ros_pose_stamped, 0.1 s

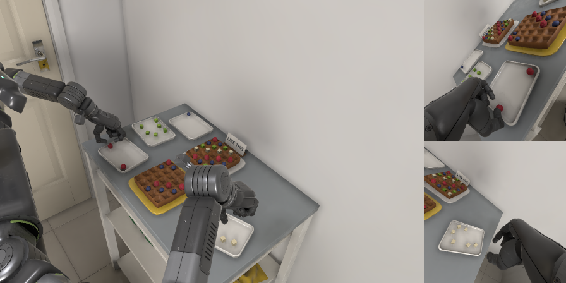R 491 -280 174, 0 0 -100, 98 18 0, 12, tips 15 27 125, 15 66 126, 6 44 74, -10 40 66, -22 39 60. L 367 292 31, -6 1 -100, -96 26 6, 11, tips 18 -28 107, 17 -66 108, 7 -43 74, -9 -40 66, -22 -39 60. Base. Camera 145 -672 827, 44 63 -63, 85 -53 6
right_pose: {position: {x: 0.4907, y: -0.2798, z: 0.1744}, orientation: {x: -0.641, y: -0.768, z: -0.001, w: 0.002}}
right_gripper: {position: 0.0124}
right_thumb: {thumb_x: 0.0150, thumb_y: 0.0273, thumb_z: 0.1246}
right_index: {index_x: 0.0151, index_y: 0.0658, index_z: 0.1256}
right_middle: {middle_x: 0.0062, middle_y: 0.0437, middle_z: 0.0742}
right_ring: {ring_x: -0.0097, ring_y: 0.0401, ring_z: 0.0659}
right_little: {little_x: -0.0216, little_y: 0.0392, little_z: 0.0596}
left_pose: {position: {x: 0.3668, y: 0.2924, z: 0.0306}, orientation: {x: 0.608, y: -0.793, z: -0.023, w: 0.020}}
left_gripper: {position: 0.0112}
left_thumb: {thumb_x: 0.0178, thumb_y: -0.0283, thumb_z: 0.1068}
left_index: {index_x: 0.0173, index_y: -0.0658, index_z: 0.1080}
left_middle: {middle_x: 0.0066, middle_y: -0.0431, middle_z: 0.0743}
left_ring: {ring_x: -0.0095, ring_y: -0.0404, ring_z: 0.0660}
left_little: {little_x: -0.0217, little_y: -0.0392, little_z: 0.0595}
base: {forward: 0.0000, left: 0.0000, turn_left: 0.000}

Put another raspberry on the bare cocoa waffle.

right_pose: {position: {x: 0.4912, y: -0.2804, z: 0.1740}, orientation: {x: -0.641, y: -0.768, z: 0.000, w: 0.002}}
right_gripper: {position: 0.0123}
right_thumb: {thumb_x: 0.0152, thumb_y: 0.0277, thumb_z: 0.1244}
right_index: {index_x: 0.0153, index_y: 0.0659, index_z: 0.1256}
right_middle: {middle_x: 0.0062, middle_y: 0.0436, middle_z: 0.0742}
right_ring: {ring_x: -0.0097, ring_y: 0.0401, ring_z: 0.0661}
right_little: {little_x: -0.0213, little_y: 0.0393, little_z: 0.0598}
left_pose: {position: {x: 0.3667, y: 0.2980, z: 0.0278}, orientation: {x: 0.594, y: -0.803, z: -0.029, w: 0.017}}
left_gripper: {position: 0.0108}
left_thumb: {thumb_x: 0.0177, thumb_y: -0.0283, thumb_z: 0.1067}
left_index: {index_x: 0.0171, index_y: -0.0657, index_z: 0.1079}
left_middle: {middle_x: 0.0066, middle_y: -0.0432, middle_z: 0.0745}
left_ring: {ring_x: -0.0095, ring_y: -0.0405, ring_z: 0.0653}
left_little: {little_x: -0.0216, little_y: -0.0392, little_z: 0.0596}
base: {forward: -0.0001, left: -0.0001, turn_left: 0.000}
